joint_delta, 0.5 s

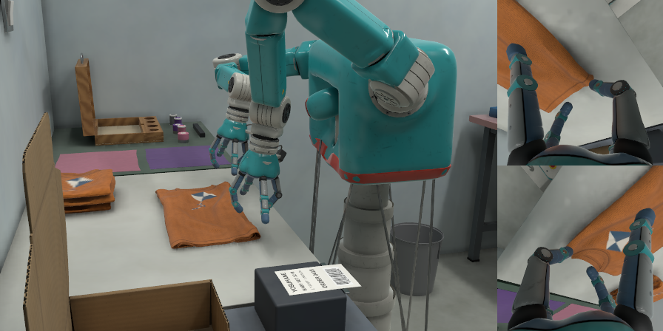R joints 73 45 -74 130 64 -89 90, 361 -117 69, 23 5 -97, 96 15 24, 33, tips 0 -23 124, 91 0 113, 0 23 123, -93 0 111. L joints 128 44 -139 140 -113 35 -54, 324 206 69, 17 2 -99, -98 -14 -17, 40, tips 0 27 123, 90 0 114, 0 -26 123, -96 0 109. Torso joints 386. Base. Camera 442 1283 484, -10 -95 -28, -99 10 0

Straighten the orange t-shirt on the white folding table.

R541493540398621496410501t500499500i503500497m500500500r497500497 L497585555432728545232501i504500497m500500500r500500500 B500500500
